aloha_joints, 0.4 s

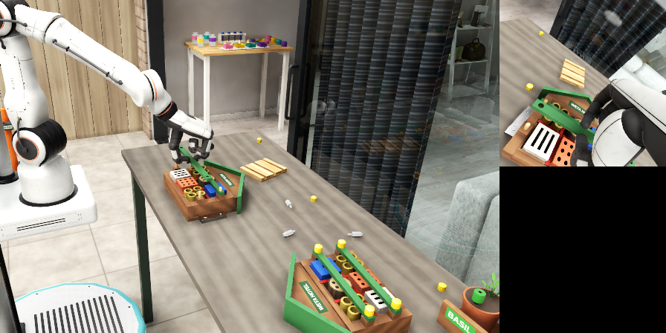R joints 39 -12 130 27 44 -76, 467 -195 120, 1 1 -100, 100 -1 1, 2, tips 24 50 154, 26 82 156, 9 64 89, -14 61 80, -31 59 72. Torso joints 453. Base. Camera 47 -1358 720, 42 79 -44, 89 -45 4
[0.676, -0.205, 2.264, 0.477, 0.767, -1.320, 0.01, 0.024, 0.050, 0.154, 0.026, 0.082, 0.156, 0.009, 0.064, 0.089, -0.014, 0.061, 0.080, -0.031, 0.059, 0.072, 0.453, 0.000, 0.000, 0.000]

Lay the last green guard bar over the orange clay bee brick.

[0.711, -0.219, 2.339, 0.538, 0.737, -1.414, 0.00, 0.026, 0.059, 0.150, 0.028, 0.073, 0.151, 0.009, 0.064, 0.089, -0.015, 0.061, 0.080, -0.030, 0.059, 0.073, 0.453, 0.000, 0.000, 0.000]
